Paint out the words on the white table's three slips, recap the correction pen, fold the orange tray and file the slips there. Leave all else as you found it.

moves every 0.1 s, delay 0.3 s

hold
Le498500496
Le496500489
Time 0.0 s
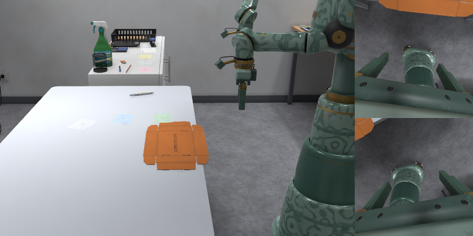C522 R566612660499600499512501599110e595510708 L554623583500600500511500599110e622558559

Le494500485
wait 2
R501499500
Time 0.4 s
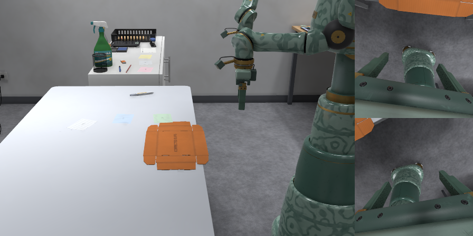C522 R566613660499600499512501599110e595510708 L554623583500600500511500599110e621558555

hold
hold
hold
hold
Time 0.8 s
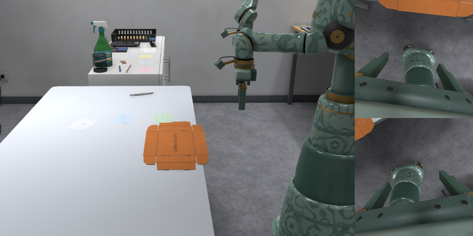C522 R566612660499600500512501599110e595510708 L554623583500600500511500599110e620558554

B502499501
B505498501
B508497501
B510496502
B512495503
B514494503
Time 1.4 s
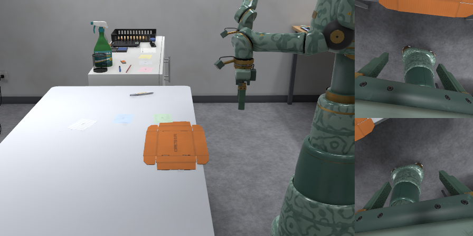C522 R565612661499600500512501599110e593510709 L553623583500600500511500599110e619558555

B516493504
B518492504
B521491504
B523491505
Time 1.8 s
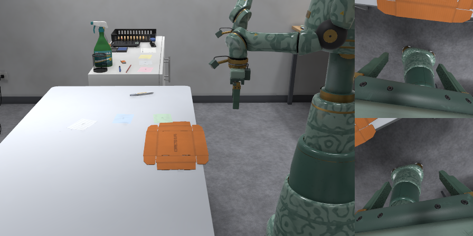C522 R559612663499600500511501599110e586510711 L548623586500600500510500599110e613558558

B524490506
B525490506
B526489505
B528488506
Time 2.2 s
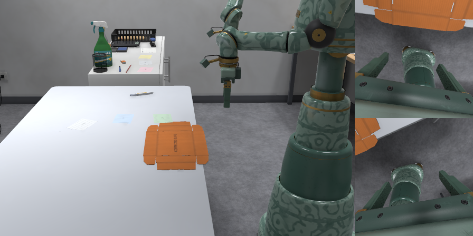C522 R551612666499600499509501600110e578510714 L541623589500600500509500600110e607558561

B529488506
B530488507
B531487507
B531487507
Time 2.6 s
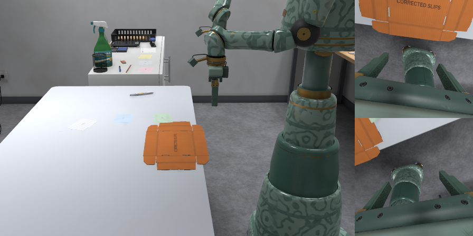C522 R537612671499600500507501600110e562510720 L529623593500600500507500600110e594558568

B531487507
B531487507
B532487506
B531487506
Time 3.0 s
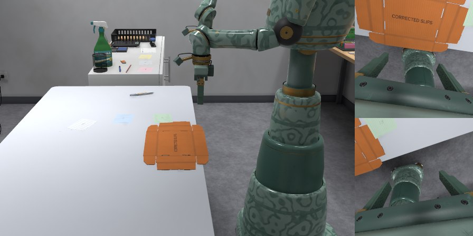C522 R523612676499600499505501600110e547510726 L516623598500600500505500600110e582558574

B531487507
L501499500 B531488507
B530488507
B528488506
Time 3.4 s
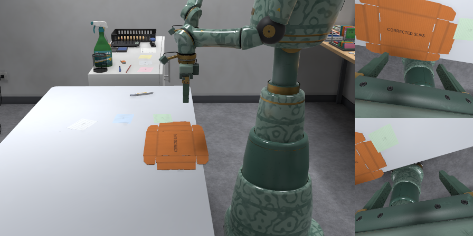C522 R509612680499600499503501600110e531510731 L503623602500600500503500600110e570558580

B527489506
B526489506
B524490505
B523490505
